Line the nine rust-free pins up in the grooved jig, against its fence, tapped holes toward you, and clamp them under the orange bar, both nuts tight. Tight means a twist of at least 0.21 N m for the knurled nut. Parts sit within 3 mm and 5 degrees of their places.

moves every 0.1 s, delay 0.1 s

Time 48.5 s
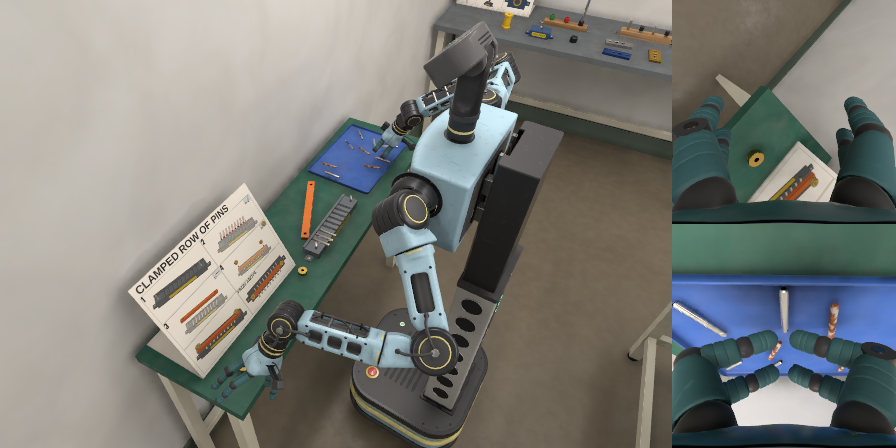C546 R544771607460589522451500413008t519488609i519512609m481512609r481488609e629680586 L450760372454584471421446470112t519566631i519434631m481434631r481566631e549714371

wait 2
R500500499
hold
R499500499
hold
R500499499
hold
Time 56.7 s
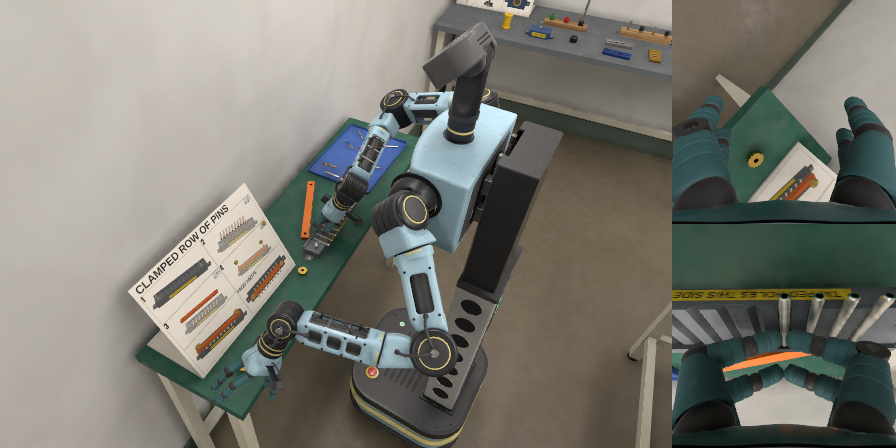C546 R492773516460589521453500412006t519489610i519511610m481509609r481490609e551701567 L449760372454584471421446470112t519566631i519434631m481434631r481566631e549714371

hold
R501498500
R501494500
R502488501
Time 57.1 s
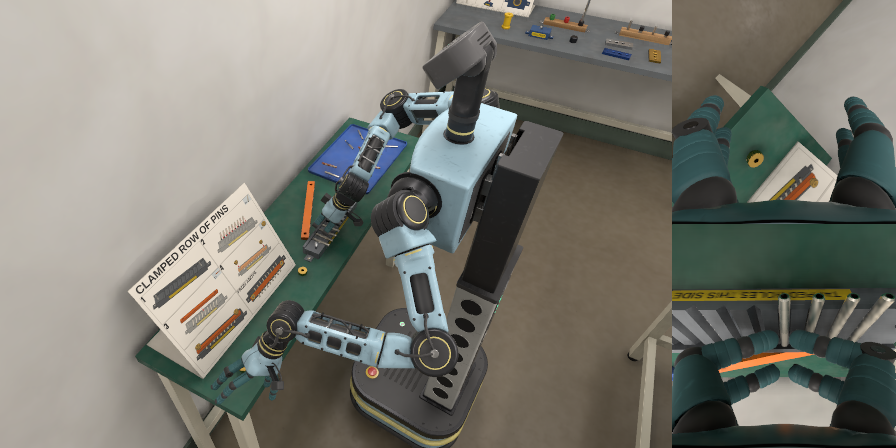C546 R492773516460589521453500412008t519488610i519512610m481512609r481488609e551700567 L449760372454584471421446470112t519566631i519434631m481434631r481566631e549714371

R505480507e502486510
R510473517501499501500
R519474536502496503500
R529480555503494505500
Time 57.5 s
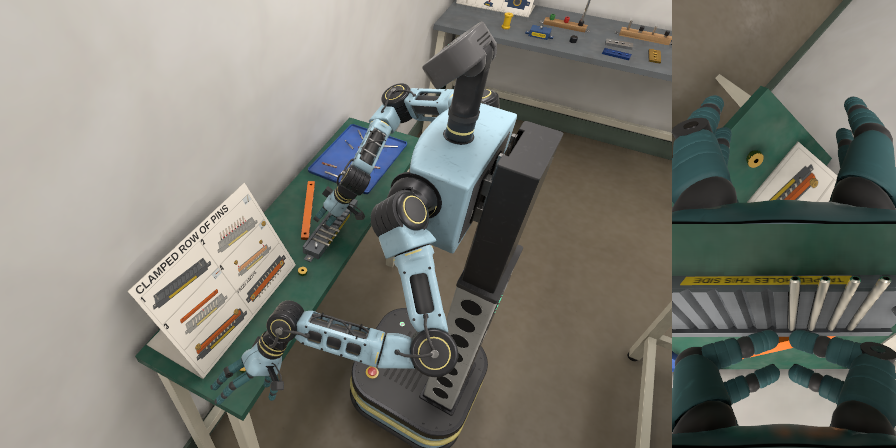C546 R494767519460589521454500411008t519488610i519512610m481512609r481488609e551697570 L449760372454584471421446470112t519566631i519434631m481434631r481566631e549714371

R537487568504493508500
R541492574505493510500
R542495575505493513500
R543497575505492513500e598481531
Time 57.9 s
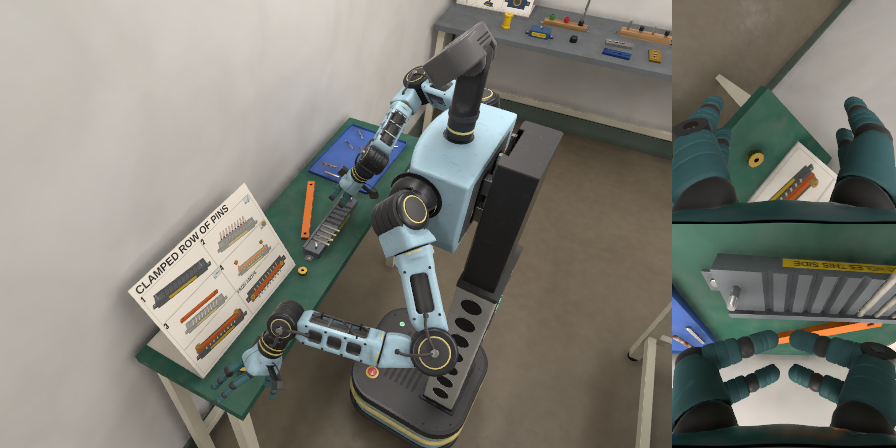C546 R505763540450584521461500408008t519488610i519512610m481512609r481488609e569691585 L449760372454584471421446470112t519566631i519434631m481434631r481566631e549714371

R543498575505492512500e603479520
R543499575504492509500e606480507
R543501576502492505500e600482494
R543502576500492500500e590484485
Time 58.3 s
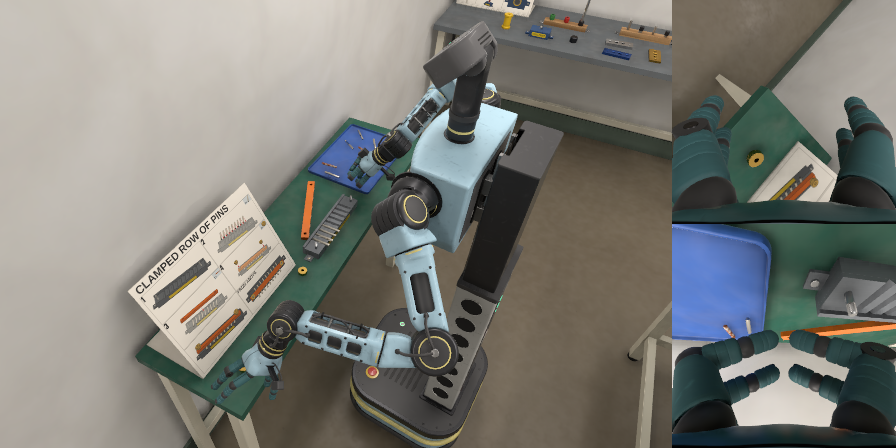C546 R519762566438576519470500405008t519488610i519512610m481512609r481488609e609683592 L450760372454584471421446470112t519566631i519434631m481434631r481566631e549714371

R542503577499493494500
R541503577498493491500
R539503577497493489500
R538504577497492488500
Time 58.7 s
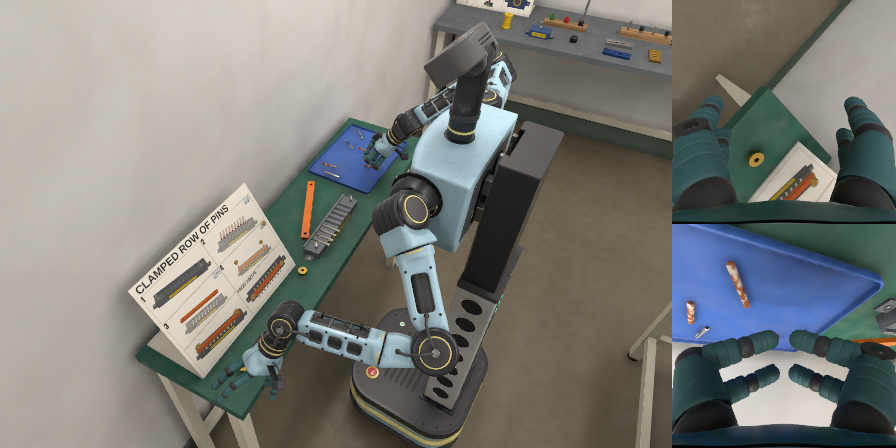C546 R531764587443581514477501403008t519488610i519512610m481512609r481488609e626680588 L450760372454584471421446470112t519566631i519434631m481434631r481566631e549714371

R538505576497492488500
R537507574498492490500
R535509568499492493500
R531511560499493495500
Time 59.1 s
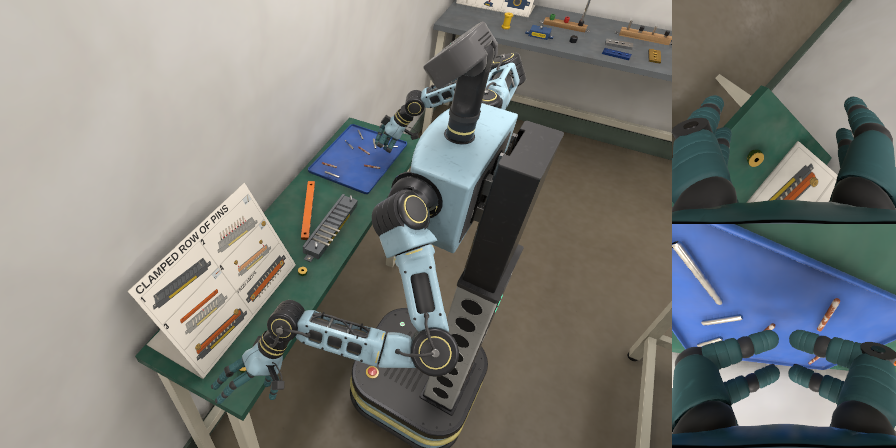C546 R546767614453588507486500401008t519488610i519512610m481512609r481488609e632679585 L450760372454584471421446470112t519566631i519434631m481434631r481566631e549714371

R523512545500495497500
R515512530
R508509515501498500500
hold
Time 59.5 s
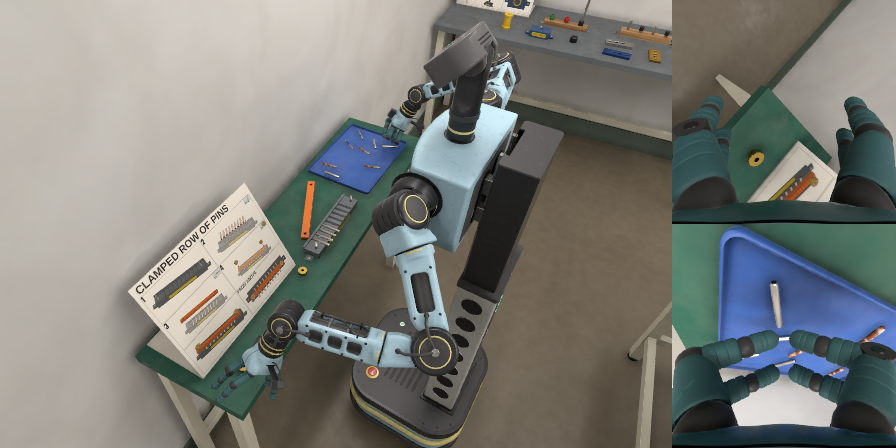C546 R552771626455589504491500400008t519488610i519512610m481512609r481488609e629679587 L450760372454584471421446470112t519566631i519434631m481434631r481566631e549714371

R502502502
hold
hold
hold
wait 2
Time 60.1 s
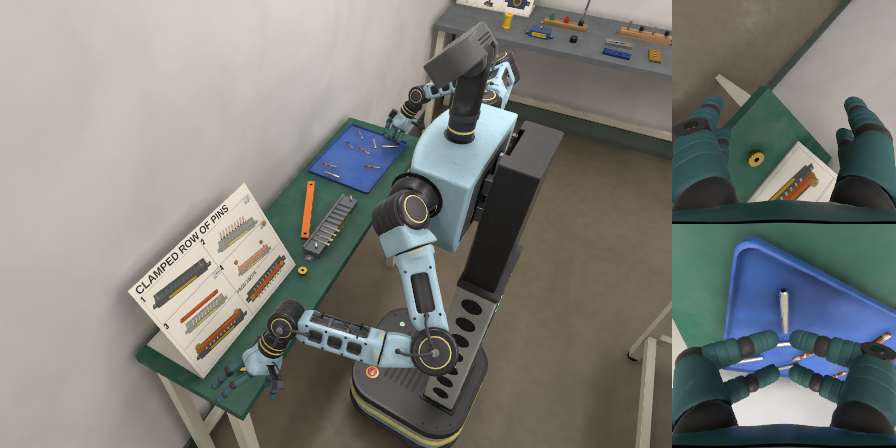C546 R552771626454589504491500400008t519488610i519512610m481512609r481488609e628679587 L450760372454584471421446470112t519566631i519434631m481434631r481566631e549714371

R500499499
R499499498
hold
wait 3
R495510500500499500500
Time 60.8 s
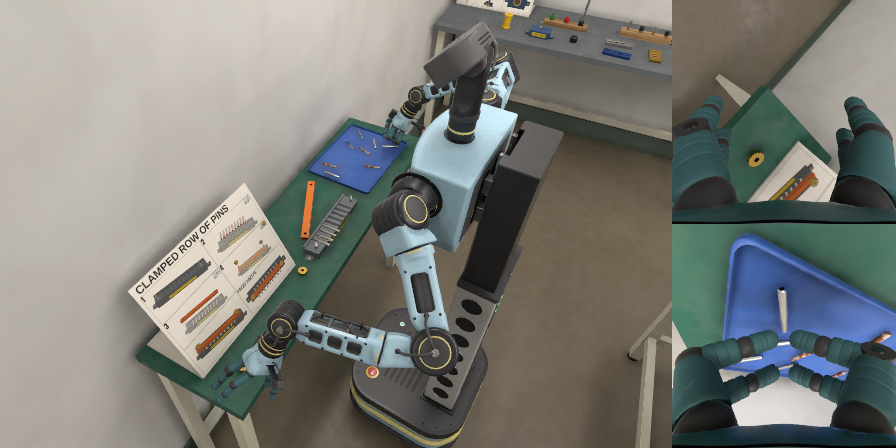C546 R552771626454589504491500400008t519488610i519512610m481512609r481488609e628679587 L450760372454584471421446470112t519566631i519434631m481434631r481566631e549714371

R491520500500498500500
R491524500
R494520500
R498512500500499500500
